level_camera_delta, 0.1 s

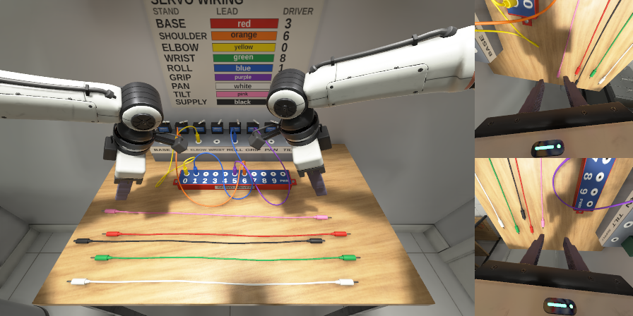R 199 386 299, 46 89 2, 9 -6 99, 50. L -284 397 294, -50 87 4, 25 18 -95, 50. Base. Head 0 46. Camera 1305, 0 72 70, 100 0 0

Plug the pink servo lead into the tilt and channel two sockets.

R510521484497496486500 L476517494490510512500 B500500500
